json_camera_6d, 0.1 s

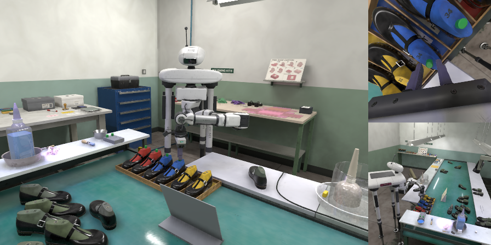R -24 194 1323, -2 97 24, -16 -24 96, 30. Base. Camera 1326, 2 -97 -24
{"arm": {"position": [-0.024, 0.194, 1.323], "rotation": [-0.987, 0.017, -0.162, -0.161, -0.238, 0.958], "gripper": 0.030}, "base": [0.000, 0.000, 0.000]}

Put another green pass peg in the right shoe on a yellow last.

{"arm": {"position": [-0.045, 0.169, 1.326], "rotation": [-0.987, 0.017, -0.161, -0.161, -0.239, 0.958], "gripper": 0.030}, "base": [0.000, 0.000, 0.000]}
